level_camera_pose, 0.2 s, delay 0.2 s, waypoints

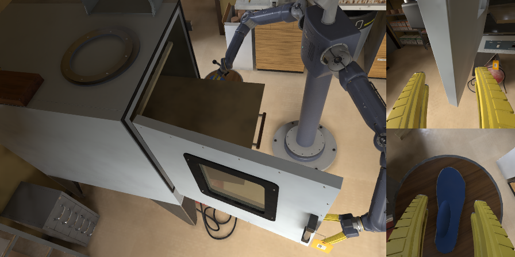R -131 1735 1628, -30 90 33, 75 0 66, 85. L 291 1462 350, -94 33 -2, -2 0 100, 91. Camera 2451, -17 82 55, 98 20 0
R467934657470590533575500566085 L573866338406533498498500600091

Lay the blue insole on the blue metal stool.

R467915657470590533574500567085 L586865347405532499498500600090
